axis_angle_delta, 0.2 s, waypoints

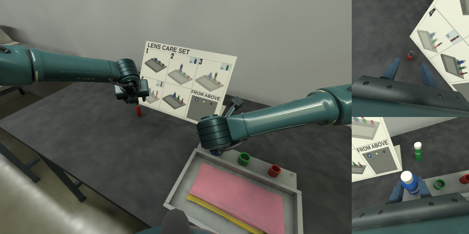R 482 -150 115, 66 -35 -67, -47 -88 -1, 34. L 655 161 121, 56 12 -82, 21 -98 0, 54. Base. Head 0 41. Camera 114 0 497, 75 0 -66, 0 -100 0

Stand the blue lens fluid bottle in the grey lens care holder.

right position: 0.2 -0.1 -1.6; rotation: 0.77 -0.43 0.47 0.1; gripper: 0.0
left position: 0.0 0.0 0.0; rotation: -0.49 -0.30 0.82 0.2
base: 0.0 0.0 0.0
head: 0.2 -0.2
